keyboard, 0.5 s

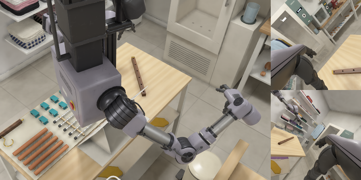R 488 1087 977, -10 86 49, -17 -50 85, 96, tips 15 -12 123, 26 105 124, 5 106 125, -11 40 67, -27 38 60. L 3 1135 1556, 6 98 20, -77 17 -61, 96, tips 15 12 123, 26 -105 124, 5 -106 125, -11 -40 67, -27 -38 60. Base. Camera 2231, 4 73 69, 100 -5 0

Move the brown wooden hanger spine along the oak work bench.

L> a3 f87 w3 k5 e3 j3
